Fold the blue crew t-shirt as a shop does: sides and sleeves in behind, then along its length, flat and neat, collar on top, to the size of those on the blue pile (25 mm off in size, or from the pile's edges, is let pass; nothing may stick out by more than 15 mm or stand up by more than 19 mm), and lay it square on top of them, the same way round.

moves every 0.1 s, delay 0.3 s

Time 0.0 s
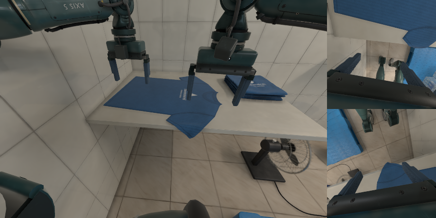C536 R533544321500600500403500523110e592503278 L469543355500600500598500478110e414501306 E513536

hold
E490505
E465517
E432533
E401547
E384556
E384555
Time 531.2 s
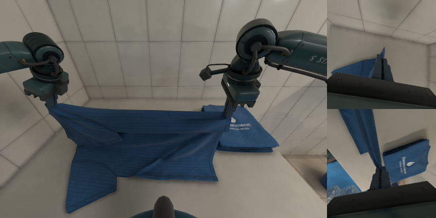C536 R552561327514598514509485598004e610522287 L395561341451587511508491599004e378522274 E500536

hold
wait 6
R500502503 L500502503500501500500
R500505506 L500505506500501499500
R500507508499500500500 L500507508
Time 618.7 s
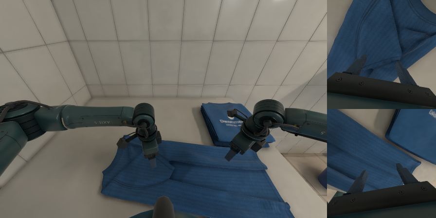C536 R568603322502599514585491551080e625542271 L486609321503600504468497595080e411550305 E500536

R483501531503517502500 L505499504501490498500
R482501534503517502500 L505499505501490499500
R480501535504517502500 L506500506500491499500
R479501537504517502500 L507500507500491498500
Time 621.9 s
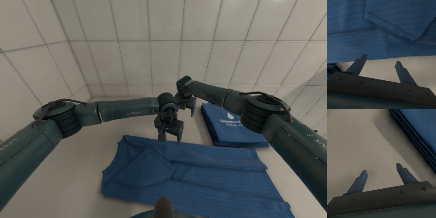C536 R532608389514596525588500452080e563548312 L506608341508599515412500548080e430552311 E500536

B496504506
B488510517
B479517530
B472523539
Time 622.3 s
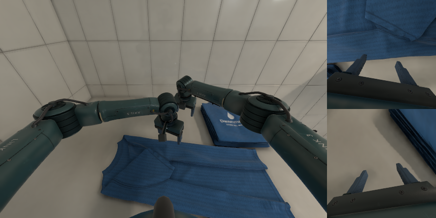C536 R531608389514596525588500452080e563548312 L506608341508599515412500548080e429552310 E500536

B466528547
L500500500 B463530551
B462530553
B463530552
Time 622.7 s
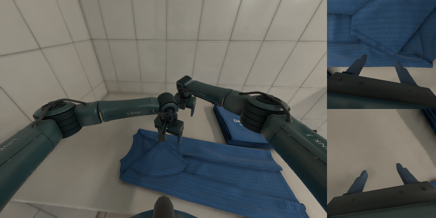C536 R531608389514596525588500452080e563548312 L506608341508599515412500548080e430552310 E500536

B466527547
B471523540
B478517531
B486511520
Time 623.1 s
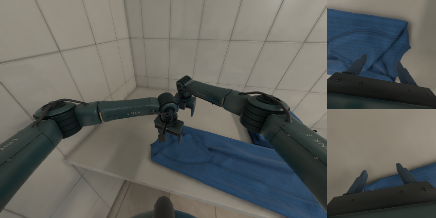C536 R532608389514596525588499452080e564548312 L506608342509598515412500548080e430553311 E500536

B495505508
hold
hold
hold
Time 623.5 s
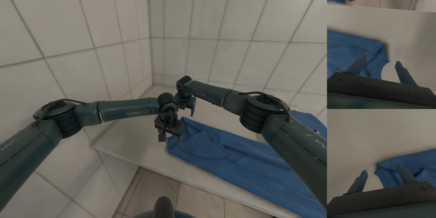C536 R532608389515596525588499452080e564548312 L506608342509598515412500548080e430553311 E500536

hold
hold
hold
R499503500 L499503500
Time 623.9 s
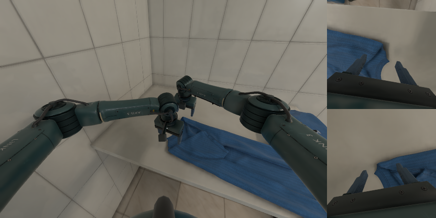C536 R532608389514596525588500452080e563548312 L506608341508598515412500548080e430553311 E500536

R498506501499500500500 L497505500499500500500
R497509501498500500500 L495508500498500500500
R497510501497500500500 L495510500498499500500
R498512501497499500500 L496512500498499500500
R498513501497499500500 L497513500498500500500
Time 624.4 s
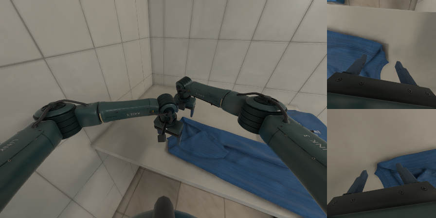C536 R531610389514596524588499452080e561549312 L505610342508599514412501548080e429554310 E500536

R499514501 L498513500
R500513500 L499513500
R500512500 L500512500
R500511500 L500511500
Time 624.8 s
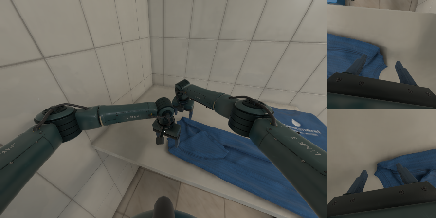C536 R530616390514597520588497453080e555552312 L503615342508599511412502547080e429556310 E500536

R500510500 L500509500
R500508500 L500507500
L500504500
hold
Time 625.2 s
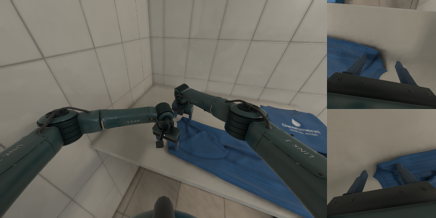C536 R530621389514597520588497453080e554555311 L503620342508599511412502547080e429559309 E500536

hold
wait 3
R501500501
hold
hold
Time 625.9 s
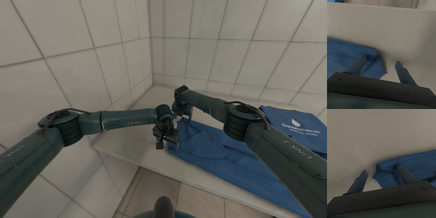C536 R530622389514597520588497453080e553555311 L503621342508599511412502547080e429559309 E500536

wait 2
R500501500 L501501500
R500503500 L501503500
R500503500 L500504500
R501503501 L500503500
R501503501 L500503501
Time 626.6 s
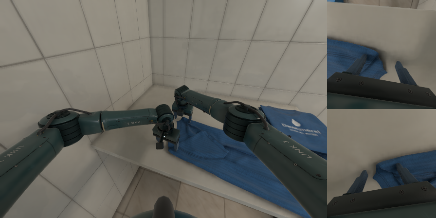C536 R530622390514597520588497453080e553556311 L504622342508599511412502547080e429560309 E500536

R500503501 L500503501
R500503501 L501503500
R500504501 L501504500
R500504501 L500504500
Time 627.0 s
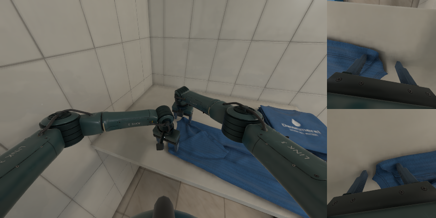C536 R530623390514597520588497453080e551556311 L503623342508599511412502547080e429560309 E500536

R500504501
R500504500500500501500
R501504500
hold
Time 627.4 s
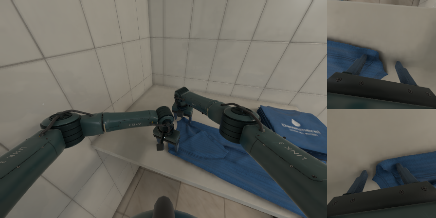C536 R531624390514597520588497453080e550557311 L504624342509599511412502547080e430561309 E500536

hold
hold
R500504501500500501486 L500503500500500500486
hold
hold
